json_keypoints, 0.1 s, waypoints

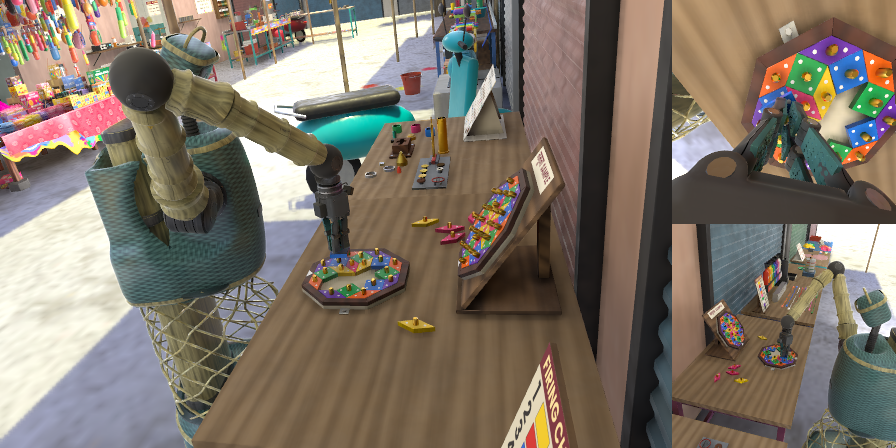R 469 -285 84, -1 0 -100, 61 -79 -1, 6. Base. Camera 621 -1534 707, -11 91 -41, 99 5 -15
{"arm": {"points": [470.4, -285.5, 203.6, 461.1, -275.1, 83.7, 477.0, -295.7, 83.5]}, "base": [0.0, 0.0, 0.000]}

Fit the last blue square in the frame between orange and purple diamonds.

{"arm": {"points": [466.1, -304.8, 202.9, 458.6, -296.6, 83.0, 471.3, -312.2, 82.8]}}
